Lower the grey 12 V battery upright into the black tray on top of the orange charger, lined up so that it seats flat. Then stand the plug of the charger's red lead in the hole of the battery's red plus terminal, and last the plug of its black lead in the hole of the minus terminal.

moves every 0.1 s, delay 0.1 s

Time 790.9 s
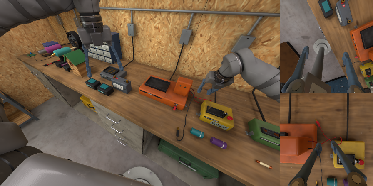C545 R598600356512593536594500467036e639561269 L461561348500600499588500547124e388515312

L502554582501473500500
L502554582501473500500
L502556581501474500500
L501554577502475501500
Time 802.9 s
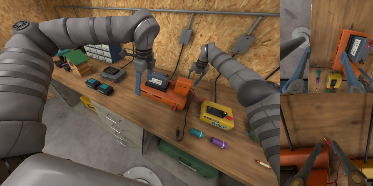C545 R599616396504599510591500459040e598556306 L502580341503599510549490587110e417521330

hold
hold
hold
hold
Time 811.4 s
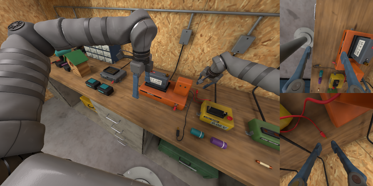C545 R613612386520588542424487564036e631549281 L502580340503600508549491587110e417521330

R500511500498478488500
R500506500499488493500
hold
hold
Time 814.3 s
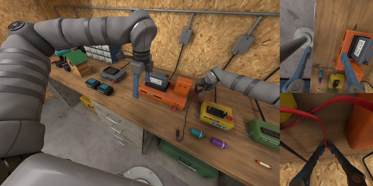C545 R613624388520587546409499542013e631553281 L502580340503600508549491587110e417521330

R464433504507524532500
R454432505507528538500
R446437506505530541500
R439441508504530543500
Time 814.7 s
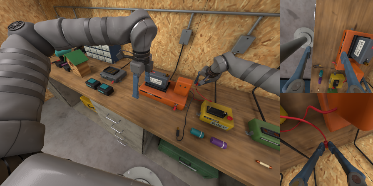C545 R602604389503587549428468562013e632549280 L502580340503600508549491587110e417521330

R434446508502530544500
R431450509500530544500e490510512
R428455509497529545500
R426458509495529545500
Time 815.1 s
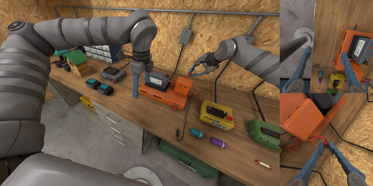C545 R581586391480582553474443578013e629550283 L502580340503600508549491587110e417521330

R424462509492527545500
R422465510491526546500
R420469510488525546500
R420473511487524546500
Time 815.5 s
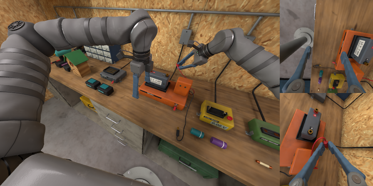C545 R557574394458572556526450583013e622556290 L502580340503600508549491587110e417521330

R420478511485522545500
R423485510485519543500
R434496509488514534500
R448505508491509524500
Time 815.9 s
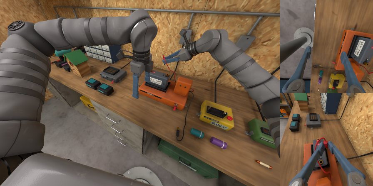C545 R530568398439555557563489577013e613565297 L502580340503600508549491587110e417521330

R464511507495505513500
R476513506
R486513504
R492512503
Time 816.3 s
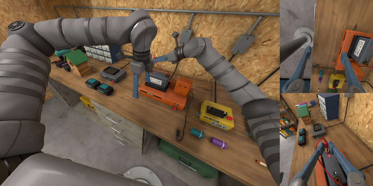C545 R521571399436551557567500575013e607571299 L502580340503600508549491587110e417521330

R496508502
hold
hold
R500501500
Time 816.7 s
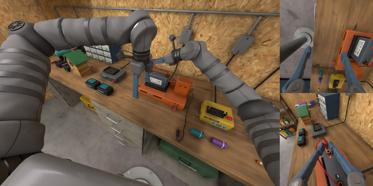C545 R519573400436551557567500575013e606572300 L502580340503600508549491587110e417521330

hold
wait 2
R501506500
R501512500
R502515499
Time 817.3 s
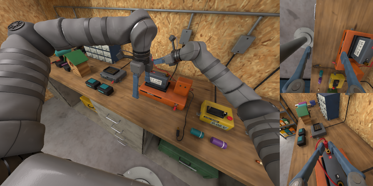C545 R519575400436551557567500575013e606572299 L502580340503600508549491587110e417521330

R501514499e500513496
R500511500
R499508500
R499507501
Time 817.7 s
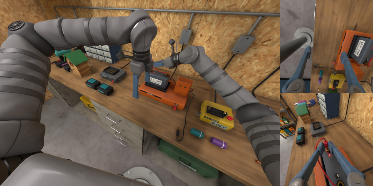C545 R519579400436551557567500575013e606576298 L502580340503600508549491587110e417521330

R500507501
R500506500
R500506500
hold
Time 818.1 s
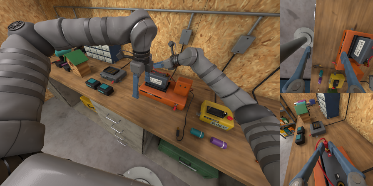C545 R519581400436551557567500575013e606577298 L502580340503600508549491587110e417521330

hold
hold
hold
R500503500
R500506500
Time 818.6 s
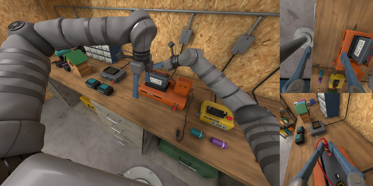C545 R519581400436551557567500575013e606577298 L502580340503600508549491587110e417521330

R500507500
R500506500501500500527
hold
hold
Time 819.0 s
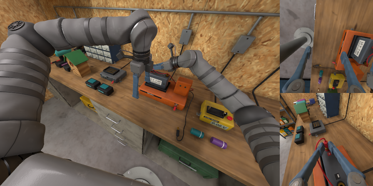C545 R519583400436550558567500575013e606579298 L502580340503600508549491587110e417521330

hold
hold
hold
R501499498 L502501499500501500460
R509493491 L510505493502507500460
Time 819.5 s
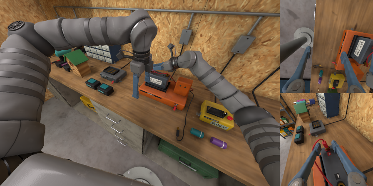C545 R519583400436550558567500575040e606579297 L502580340503600508549491587110e417521330

R519486483 L521511485505515500460
R533478472 L536519473510527501500
R544476463 L548526464513536502460e546503510
R555481455 L556531458515543503460
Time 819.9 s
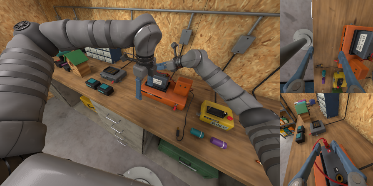C545 R526579394436550558567499574040e615577292 L509584335504599514564487576071e425521332

R564489451 L560534455517546505460
R569496448 L561536454518547507460
R572499447 L562538453518546508460
R573500447 L561540454519546510460
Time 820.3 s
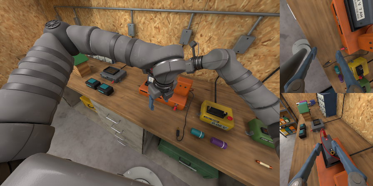C545 R546575380436550559567499574040e631577275 L527594322508595529592482534057e449520333

R573501447 L559541456519544511500
R573501447 L552541461518540512500e585501473
R572501447 L543539467515533511500
R567500451 L530533477511523508500
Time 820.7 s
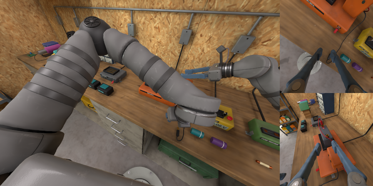C545 R569575363436550558567499574040e644574252 L546607308513589543599493485027e477520326

R559500457 L519524485507514504500
R545500467 L510515493503507502500
R531500478
R517500488
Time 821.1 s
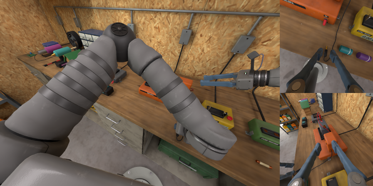C545 R588575350436550558567499574040e650569235 L552615304515587548595500469027e486521322

hold
R503500498
hold
hold
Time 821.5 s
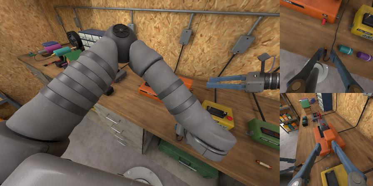C545 R590575348436550558567499575040e650568233 L552615304515587547595500468027e486522322

hold
L500512502500501500500
L501523504
L501531505
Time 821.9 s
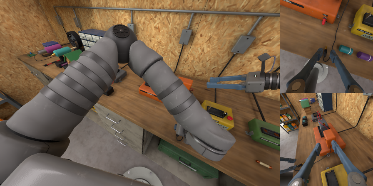C545 R590575348436550558567499575040e650568233 L552618304516587547595500468027e486523323

L502531504
L501526503
L501521502
L500513501
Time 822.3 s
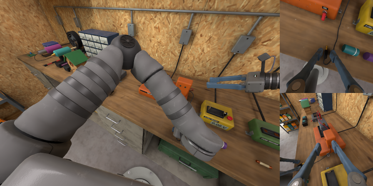C545 R590575348436550558567500575040e650568233 L553627305516587547595500468027e489529323

hold
hold
L500501500500500500473
hold
L500500500
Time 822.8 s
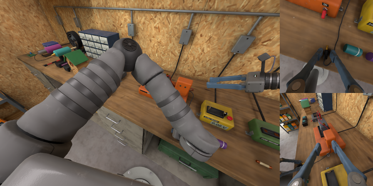C545 R590575348436550558567499575040e650568233 L553629305516587547595500468027e489530323

hold
hold
hold
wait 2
L500485502500499499500
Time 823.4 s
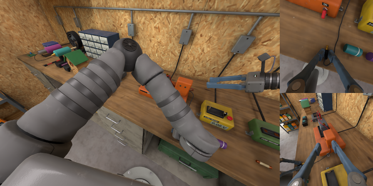C545 R590575348436550558567500575040e650568233 L553629305516587547595500468013e489530323

L500469504500497497500e485484504
L499451511497487487500
L497440519494476477500
L496436529491466468500
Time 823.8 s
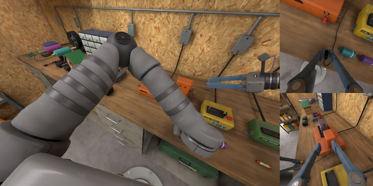C545 R590575348436550558567500575040e650568233 L552617308520586547597489478013e481525326

L496436536489461463500
L495441543487459460500e431512526
L494445548484459459500
L493449553482459459500
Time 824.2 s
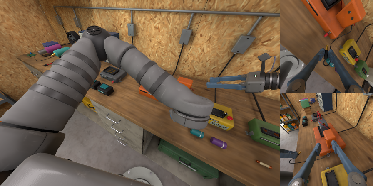C545 R590575348436550558567500575040e650568233 L551597320535581547584451523013e460526334

R500500500 L492452557480460459500
L492456559478461459500
L491459561477463459500
L491463564475464459500
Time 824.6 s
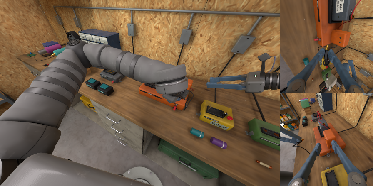C545 R590575348436550558567499575040e650568233 L548583338549573547538433564013e439539338

L491466566474465459500
L491469567471467459500
L491473568470468459500
L492477569469470460500e481563492
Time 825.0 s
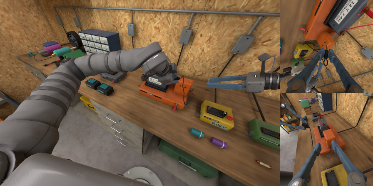C545 R590575348436550558567499575040e650568233 L545571361563561547477457587013e426556338

L493484568469472462500e490561490
L495493563474478468500
L497503554480484476500
L500510539488490485500
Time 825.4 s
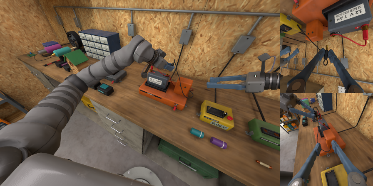C545 R590575348436550558567499574040e650568233 L544568378571553547449492586013e424573335

L503514525
L504515514
L505513507
L504509503
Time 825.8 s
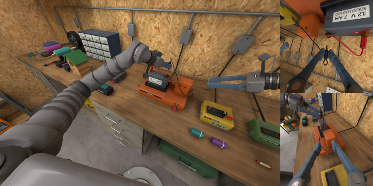C545 R590575348436550558567499575040e650568233 L545573385572550547445500584013e426578334

hold
hold
hold
hold
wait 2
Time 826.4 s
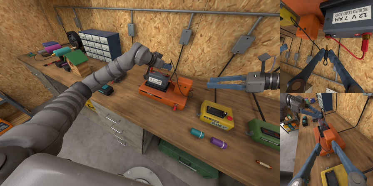C545 R590575348436550558567500575040e650568233 L545574385572550547445500584013e426579334

L499506499
L498512499
L498516498
L498514499
L500511499
